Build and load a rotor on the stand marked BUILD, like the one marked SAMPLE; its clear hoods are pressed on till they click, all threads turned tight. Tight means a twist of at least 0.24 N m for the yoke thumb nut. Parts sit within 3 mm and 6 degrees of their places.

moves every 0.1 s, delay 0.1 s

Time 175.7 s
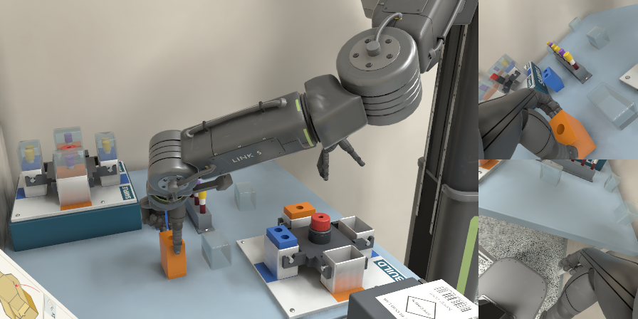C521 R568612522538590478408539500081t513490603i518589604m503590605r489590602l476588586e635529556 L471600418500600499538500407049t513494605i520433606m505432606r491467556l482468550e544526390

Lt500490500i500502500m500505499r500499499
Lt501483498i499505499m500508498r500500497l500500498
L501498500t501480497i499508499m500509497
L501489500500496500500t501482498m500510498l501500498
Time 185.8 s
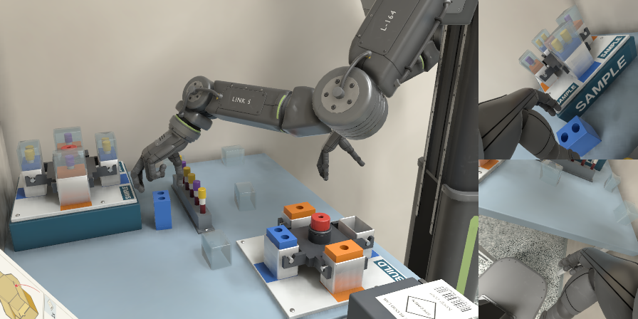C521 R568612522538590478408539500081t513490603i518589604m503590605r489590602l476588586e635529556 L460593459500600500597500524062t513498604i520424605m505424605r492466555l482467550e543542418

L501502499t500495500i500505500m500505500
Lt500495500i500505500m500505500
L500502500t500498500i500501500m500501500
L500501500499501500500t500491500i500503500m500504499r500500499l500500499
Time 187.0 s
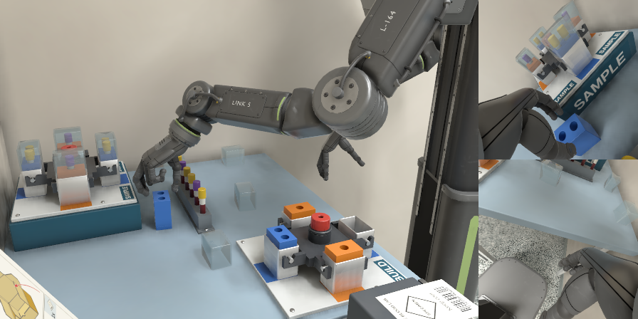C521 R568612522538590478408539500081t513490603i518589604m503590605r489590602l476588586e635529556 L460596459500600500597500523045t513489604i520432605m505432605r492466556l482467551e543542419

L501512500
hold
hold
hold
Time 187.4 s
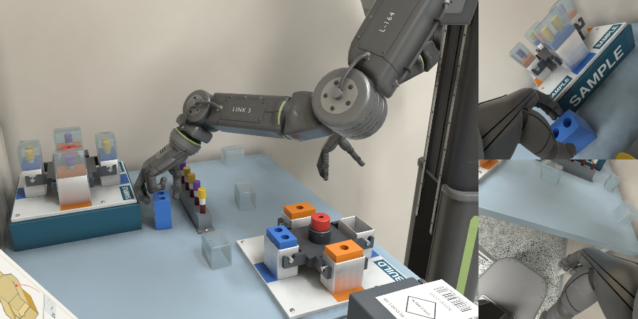C521 R568612522538590478408539500081t513490603i518589604m503590605r489590602l476588586e635529556 L460600459500600500597500523045t513489604i520432605m505432605r492466556l482467551e543542420

hold
Lt500497500i500503500m500503500
Lt500495500i500505500m500505500
Lt500495500m500505500
Lt500495500i500505500m500505500
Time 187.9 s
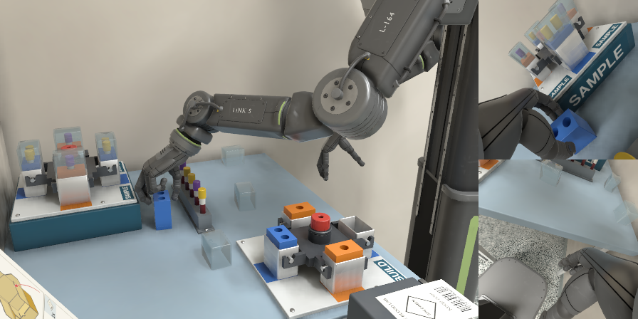C521 R568612522538590478408539500081t513490603i518589604m503590605r489590602l476588586e635529556 L460600459500600500597500523037t513486605i520436605m505436605r492466556l482467551e543542420

Lt500496500i500505500m500505500
Lt500496500i500505500m500505500
Lt500496500i500505500m500505500
Lt500496499i500502499m500501499l500500499
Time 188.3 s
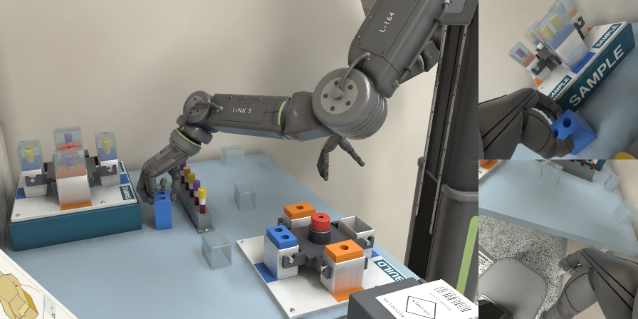C521 R568612522538590478408539500081t513490603i518589604m503590605r489590602l476588586e635529556 L460600459500600500597500523030t513483605i520441606m505441606r492466556l482467551e543542420

Lt501489498i500504499m500504499r500500498l500500498
Lt501482495i499507498m500507497l501500498
L500498500t502482495i499508498r500500497l501500498
L501491500500504500500t501482495i499510498m499510497l501500498
L501483500500509500500r500500498
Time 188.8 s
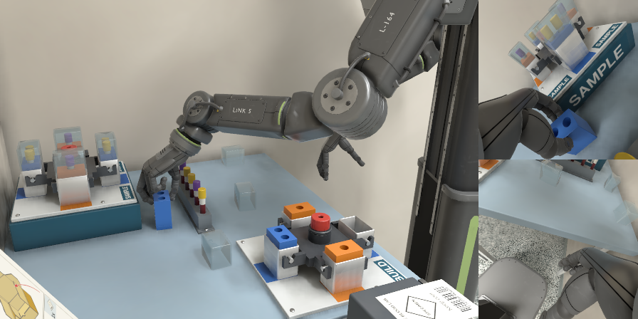C521 R568612522538590478408539500081t513490603i518589604m503590605r489590602l476588586e635529556 L460600459500600500597500523028t513481604i520441605m506441605r492466553l483467548e543542420

L503475499500515500500r500500498l500500498
L505471498500520500500m500509497r500500498l500500498e498488470
L508469497500523500500
L511469496500524500500r500500498l500500498
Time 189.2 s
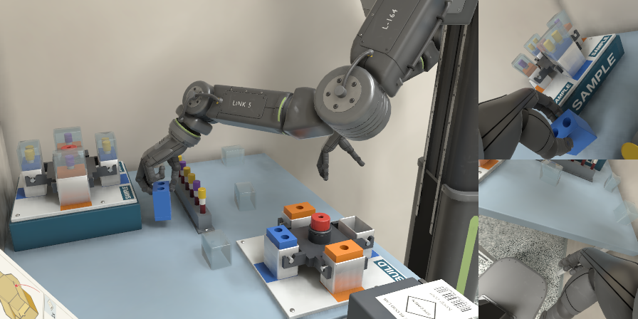C521 R568612522538590478408539500081t513490603i518589604m503590605r489590602l476588586e635529556 L461592458500600499600500506028t513481604i520441605m505441605r492467551l482467546e543539411

L515470496501524500500
L518472495501525500500
L521475494500525500500r500499498l500499499
L524477493500525499500
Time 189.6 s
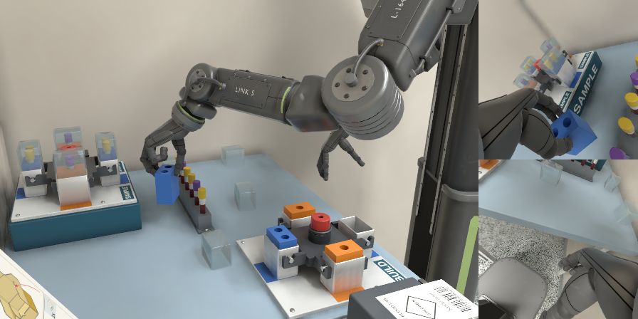C521 R568612522538590478408539500081t513490603i518589604m503590605r489590602l476588586e635529556 L465583457499600500598501478028t513481604i520441605m505441605r492467549l482467544e544534400

L526480492500525499500
L528482491500524499500
L529485491501524500500t502482496r499499499l500499499
L530487491501524500500
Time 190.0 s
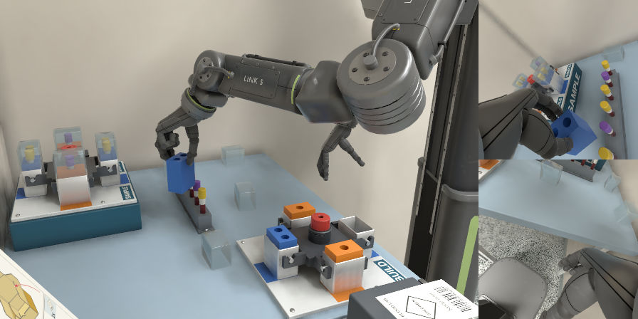C521 R568612522538590478408539500081t513490603i518589604m503590605r489590602l476588586e635529556 L475576454499600499586500449028t513481604i520441605m505441605r492465548l482466543e547527389

L531490491500525499500
L531492491500525499500
L531493491500525499500
L531494490501525500500
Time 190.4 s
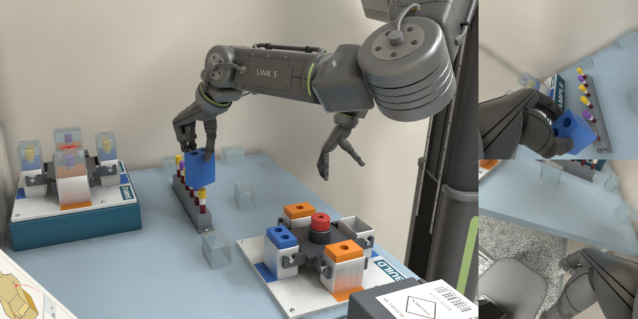C521 R568612522538590478408539500081t513490603i518589604m503590605r489590602l476588586e635529556 L483573451499600499570500429028t513481605i520441605m505441605r491465547l482465543e551520380

L532496490500524500500
L532497490500524499500
L532498491500524499500
L532499491500525499500
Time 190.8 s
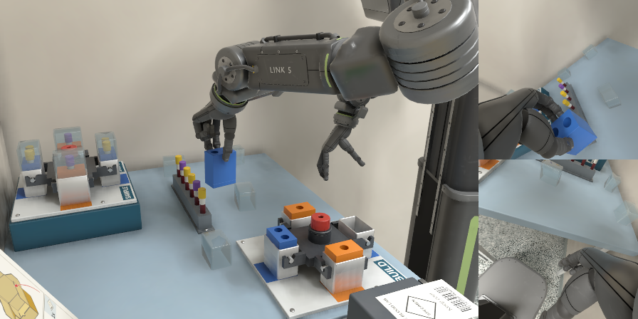C521 R568612522538590478408539500081t513490603i518589604m503590605r489590602l476588586e635529556 L494572448499600500548500412028t513481605i520441605m505441605r491465547l482465543e554513374

L532500491500525499500
L532501490500525499500
L532501490500525499500
L532502491500525500500
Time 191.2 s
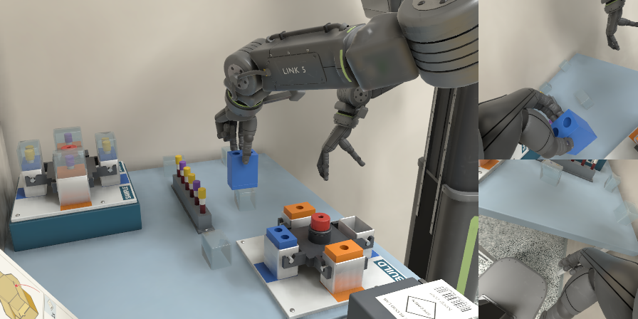C521 R568612522538590478408539500081t513490603i518589604m503590605r489590602l476588586e635529556 L504572445499600500522500402028t513481605i520441605m505441605r491465547l482465543e557508371

L532502491500525500500
L532502491500524499500
L532503491500524499500
L531503491500524499500
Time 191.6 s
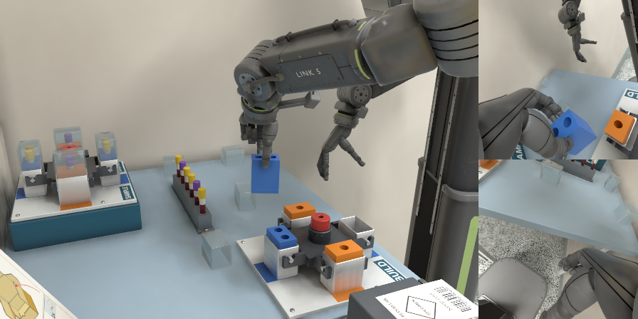C521 R568612522538590478408539500081t513490603i518589604m503590605r489590602l476588586e635529556 L515573441499600500493500400028t513481605i520441605m505441605r491465547l482465543e560506369

L531503491500525500500
L531503491500525500500
L532503491500525500500
L532503491500524499500
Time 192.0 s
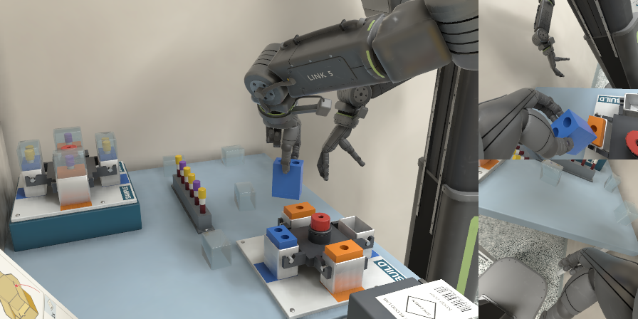C521 R568612522538590478408539500081t513490603i518589604m503590605r489590602l476588586e635529556 L525574438499600500466500406028t513481605i520441605m505441605r491465547l482465543e562504367

L531503491500524499500
L531503491500524499500
L531503491500524500500
L531503491500524500500
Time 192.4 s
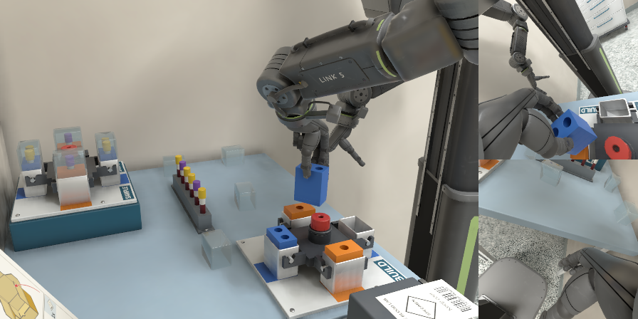C521 R568612522538590478408539500081t513490603i518589604m503590605r489590602l476588586e635529556 L537575434500600501438500421028t513481605i520441605m505441605r491465547l482465543e564503367

L531504491499525500500
L531505491499525499500
L530507492499524499500
L528509493500523499500
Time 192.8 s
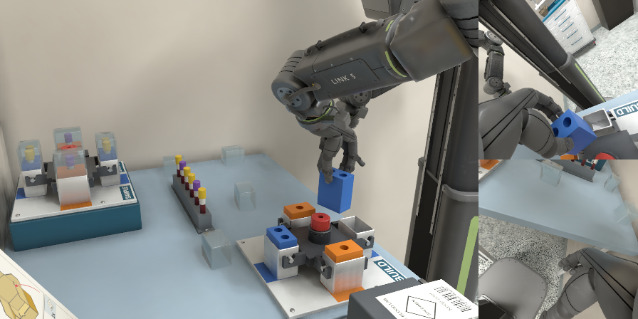C521 R568612522538590478408539500081t513490603i518589604m503590605r489590602l476588586e635529556 L545577432500600500421500439028t513481605i520441605m505441605r491465547l482465543e565503366

L522511494500520500500
L516512496500517500500
L509510498500512500500
L505508500500507500500
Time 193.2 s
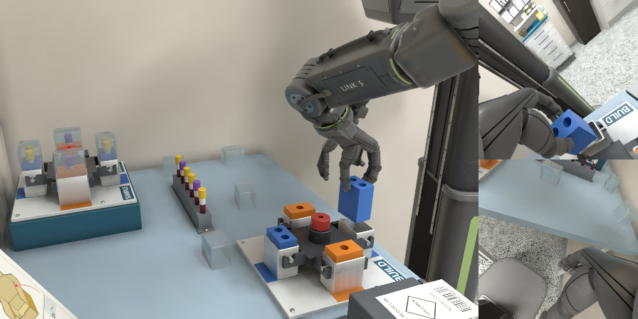C521 R568612522538590478408539500081t513490603i518589604m503590605r489590602l476588586e635529556 L553581430500600501409500459028t513481605i520441605m505441605r491465547l482465543e565505367

hold
hold
hold
hold
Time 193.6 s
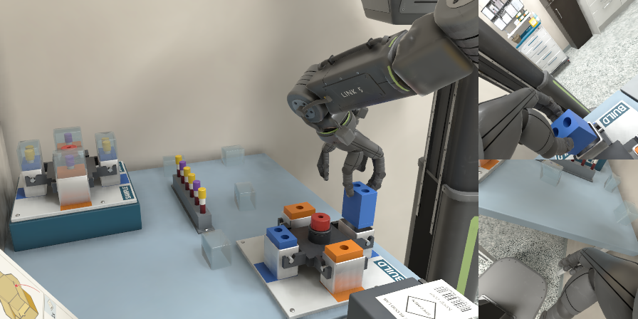C521 R568612522538590478408539500081t513490603i518589604m503590605r489590602l476588586e635529556 L553582429500600501407500462028t513481605i520441605m505441605r491465547l482465543e565506368

hold
hold
L499499501
hold
hold
L500500501
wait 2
L500500501499502500500e494499501
Le494499501
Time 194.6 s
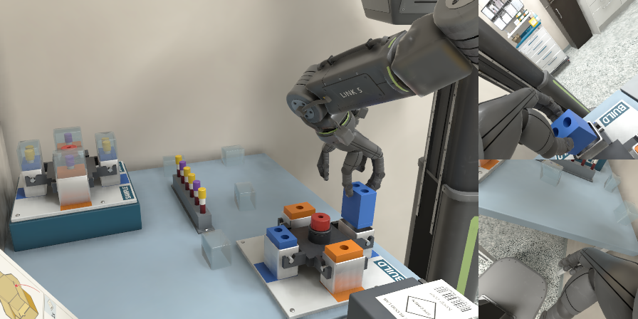C521 R568612522538590478408539500081t513490603i518589604m503590605r489590602l476588586e635529556 L553582430500600501407500462028t513481605i520441605m505441605r491465547l482465543e564506368

L499500500498502500500
L500500500499502500500e494498501
L500501500e494498501
L500502501e494498501
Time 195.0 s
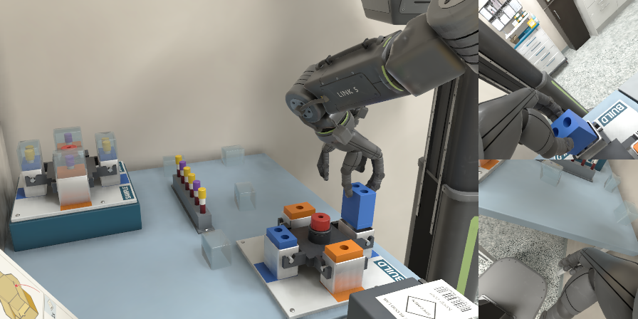C521 R568612522538590478408539500081t513490603i518589604m503590605r489590602l476588586e635529556 L553583429500600499406500465028t513481605i520441605m505441605r491465547l482465543e562506368

L500503501e495499501
L500505501e496500501
L501505501e496501502
L500505501
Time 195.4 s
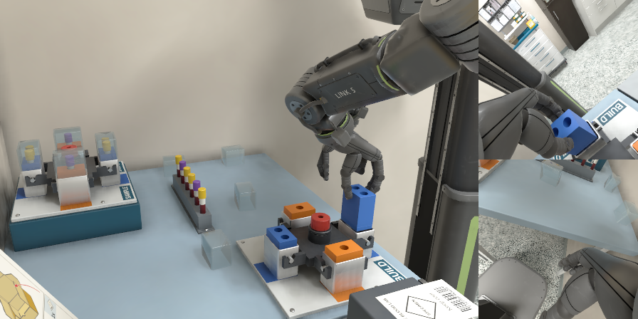C521 R568612522538590478408539500081t513490603i518589604m503590605r489590602l476588586e635529556 L553584429500600499406500465028t513481605i520441605m505441605r491465547l482465543e561505368

hold
hold
hold
hold
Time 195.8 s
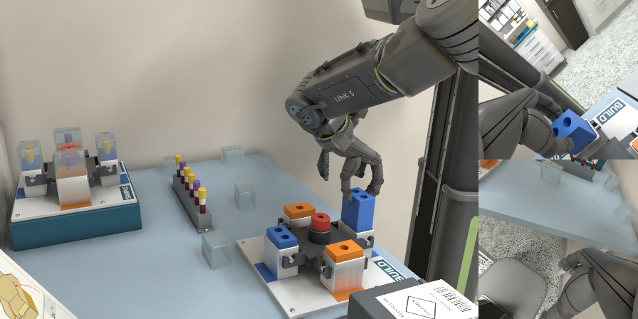C521 R568612522538590478408539500081t513490603i518589604m503590605r489590602l476588586e635529556 L553585429500600499406500465028t513481605i520441605m505441605r491465547l482465543e560506369

L501502500
L501504499
L501507499
L500509500
L500512501
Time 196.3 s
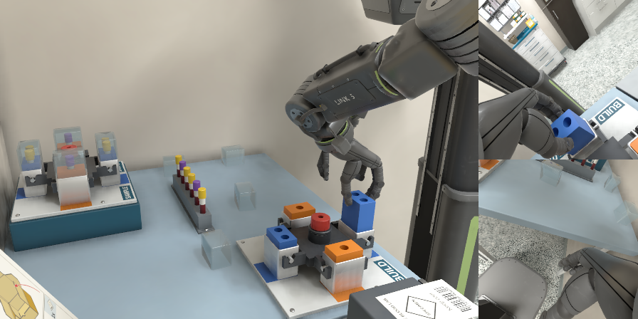C521 R568612522538590478408539500081t513490603i518589604m503590605r489590602l476588586e635529556 L553587429500600499406500465028t513481605i520441605m505441605r491465547l482465543e560507369

L500516501
L500519501
L500520501
L500517500
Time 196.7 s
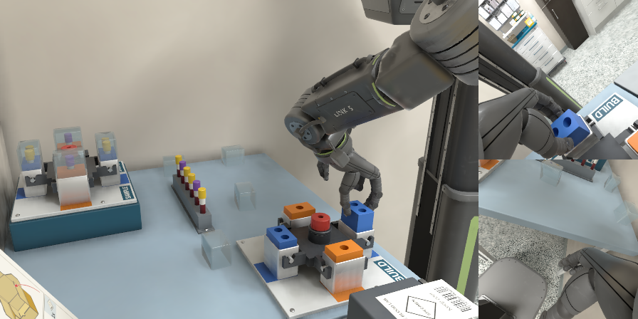C521 R568612522538590478408539500081t513490603i518589604m503590605r489590602l476588586e635529556 L553593429500600499406500465028t513481605i520441605m505441605r491465547l482465543e560510371

L500513500
hold
hold
hold
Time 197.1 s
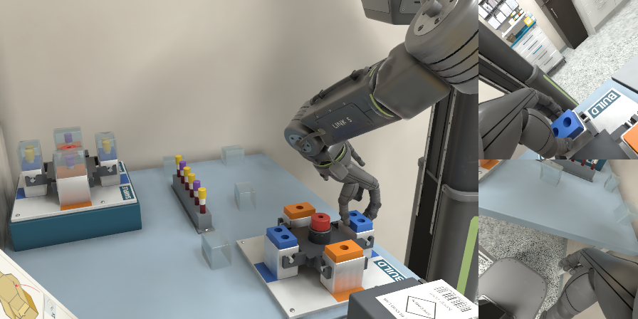C521 R568612522538590478408539500081t513490603i518589604m503590605r489590602l476588586e635529556 L553597429500600499406500465028t513481605i520441605m505441605r491465547l482465543e559512372

hold
Lt501491498i499505499m500505499
L500499501t500499500i500501500m500501500
Lt500501500i500499500m500499500
L500496501500499500500t500501500i500498500m500498500
L497487502500498500500t500501500i500497500m500497500
